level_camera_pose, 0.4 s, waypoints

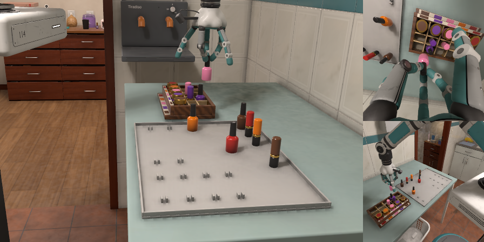R 88 207 1216, 0 100 -1, 53 1 85, 10, tips 0 -13 146, 90 -30 145, 8 10 146, -8 11 146, -89 -29 145. Base. Camera 394, 1 33 94, 100 -3 0
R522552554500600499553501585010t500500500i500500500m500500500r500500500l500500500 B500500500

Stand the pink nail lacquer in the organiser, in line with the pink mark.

R516554572500600500552500585000t500509494m494493495r506492495
